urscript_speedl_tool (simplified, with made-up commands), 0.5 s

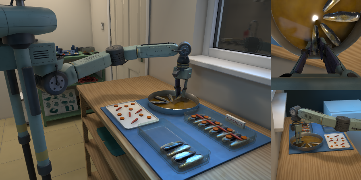R 252 398 1056, 0 100 0, -74 0 67, 23. Base. Camera 451, 0 34 94, 100 0 0

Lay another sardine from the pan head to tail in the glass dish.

speedl(in_tool([0.161, -0.071, -0.070, 0.10, 0.01, 0.16]), a=5)
rq_move(210)
set_base([0.000, 0.000, 0.000])
